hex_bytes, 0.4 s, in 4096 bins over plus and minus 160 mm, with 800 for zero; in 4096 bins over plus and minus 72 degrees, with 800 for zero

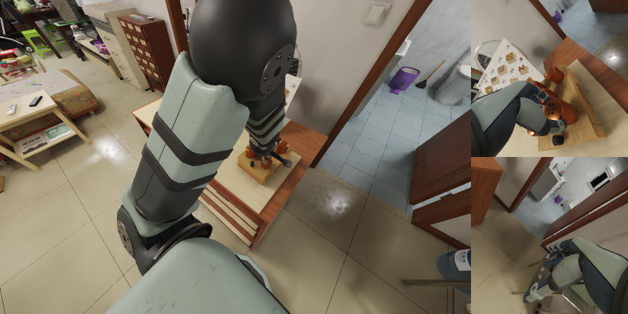R 535 330 -174, 1 100 0, 71 -1 70, 81, tips 13 -10 103, 18 89 104, 3 90 105, -11 90 102. L 124 483 376, 0 100 1, -43 1 -90, 26, tips 13 -12 104, 12 -64 105, 5 -37 56, -8 -35 50. Base. Head 43 52. Camera 617, 0 79 62, 100 0 0

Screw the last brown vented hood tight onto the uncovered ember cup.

7FC7FE8018008008000008008008008008008008008008008008008007FB801875800800800DDC800800800800800800800800800800800800800800800800800
